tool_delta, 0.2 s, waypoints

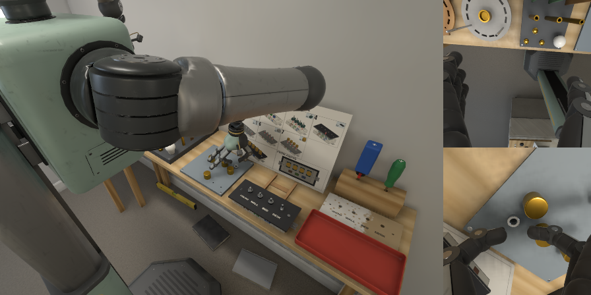R 19 622 700, -5 100 -1, -98 -5 -18, 23, tips 0 -21 129, 23 101 130, 0 19 130, -23 102 129. L -388 305 916, 0 100 0, 77 0 -64, 126, tips 0 76 145, 23 -74 147, 0 -74 147, -23 -74 147. Base. Camera 654, -4 61 79, 100 6 0

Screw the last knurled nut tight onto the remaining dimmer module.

R500499505501499500499t500501500i500501499m500500500r500500500 L499502499500500500500 B500500500
